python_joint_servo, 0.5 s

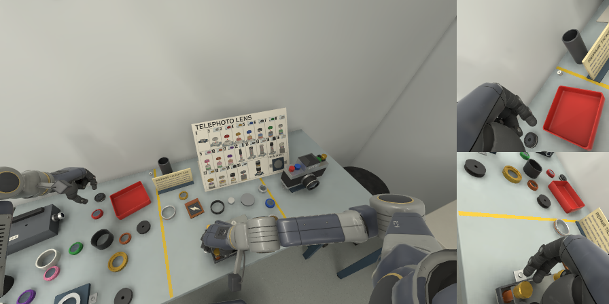R joints 44 58 -120 118 28 -50 33, 305 5 77, 1 0 -100, 48 88 1, 31, tips 15 24 125, 24 70 126, 7 69 125, -10 40 66, -22 39 59. L joints 77 47 -58 96 54 -82 -13, 482 398 192, 0 0 -100, -99 17 0, 21, tips 15 -22 125, 15 -72 126, 6 -44 74, -10 -40 66, -21 -39 60. Torso joints 688. Base. Camera 114 -8 702, 70 -8 -71, -11 -99 0
right.servo_j([0.767, 1.010, -2.099, 2.065, 0.487, -0.870, 0.570])
right.gripper.move(0.031)
right.move_thumb(0.015, 0.024, 0.125)
right.move_index(0.024, 0.070, 0.126)
right.move_middle(0.007, 0.069, 0.125)
right.move_ring(-0.010, 0.040, 0.066)
right.move_little(-0.022, 0.039, 0.059)
left.servo_j([1.343, 0.827, -1.005, 1.682, 0.940, -1.428, -0.231])
left.gripper.move(0.021)
left.move_thumb(0.015, -0.022, 0.125)
left.move_index(0.015, -0.072, 0.126)
left.move_middle(0.006, -0.044, 0.074)
left.move_ring(-0.010, -0.040, 0.066)
left.move_little(-0.021, -0.039, 0.060)
torso.move(0.688)
base.move(0.000, 0.000, 0.000)

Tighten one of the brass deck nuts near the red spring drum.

right.servo_j([0.568, 1.379, -2.150, 1.961, 1.098, -0.487, 0.055])
right.move_thumb(0.014, 0.023, 0.125)
right.move_index(0.024, 0.069, 0.126)
right.move_little(-0.021, 0.039, 0.060)
left.servo_j([1.343, 0.827, -1.005, 1.682, 0.940, -1.428, -0.232])
left.move_thumb(0.015, -0.022, 0.124)
left.move_middle(0.006, -0.043, 0.074)
